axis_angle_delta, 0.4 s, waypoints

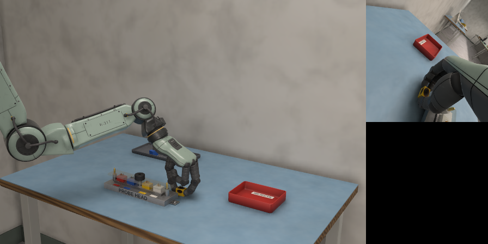R 397 -477 24, 0 1 -100, -19 -98 -1, 25, tips 20 33 149, 31 78 150, 8 78 150, -13 48 80. Camera -851 -826 592, 93 26 -27, 27 -96 0

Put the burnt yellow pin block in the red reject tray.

position: 0.0 0.0 1.4; gripper: 0.8; thumb: 0.1 1.5 -0.5; index: -0.1 -0.6 -0.2; middle: 0.0 -0.7 -0.4; ring: 0.0 0.0 -0.4
